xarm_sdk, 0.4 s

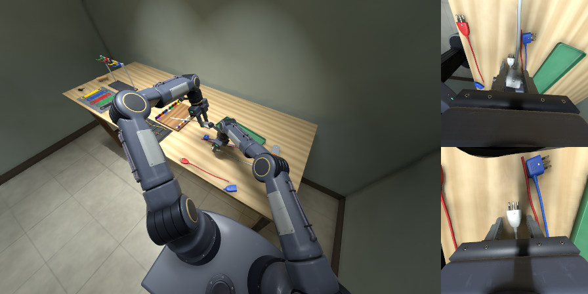R 514 318 30, 0 31 -95, 100 -2 0, 51. L 529 402 181, -1 -24 -97, 100 0 -1, 34. Camera 40 39 739, 54 29 -79, 47 -88 0
right.set_servo_cartesian([514.0, 318.2, 29.6, -180.0, -18.3, 89.1])
right.set_gripper_position(396)
left.set_servo_cartesian([529.1, 401.7, 180.5, -179.6, 13.7, 89.9])
left.set_gripper_position(262)

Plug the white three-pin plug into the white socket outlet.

right.set_servo_cartesian([513.3, 318.6, 15.5, -180.0, -18.4, 89.2])
left.set_servo_cartesian([529.0, 401.6, 180.6, -179.6, 13.7, 89.9])
left.set_gripper_position(11)
